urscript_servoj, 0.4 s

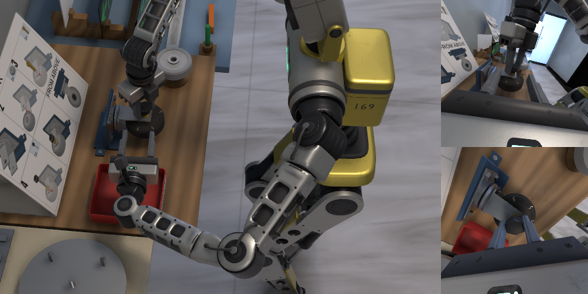R joints 116 4 -125 84 -57 64 107, 455 0 110, 0 0 -100, -69 -72 0, 34. L joints 52 52 -68 86 164 -60 78, 458 107 138, -2 -100 0, -100 2 0, 54. Torso joints 411. Base. Camera 273 1144 1576, -1 -58 -82, -100 -3 3
servoj([2.0289, 0.0767, -2.1835, 1.4699, -0.9972, 1.1118, 1.8726]) # right
rq_move(175) # right
servoj([0.9039, 0.9078, -1.1814, 1.4963, 2.8640, -1.0519, 1.3642]) # left
rq_move(130) # left
set_torso([0.411])
set_base([0.000, 0.000, 0.0000])

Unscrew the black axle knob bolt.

servoj([1.9440, 0.1258, -2.0622, 1.4629, -1.1244, 1.2028, 0.9564]) # right
rq_move(198) # right
servoj([0.9047, 0.9083, -1.1812, 1.4959, 2.8645, -1.0528, 1.3650]) # left
set_base([0.000, 0.000, -0.0001])
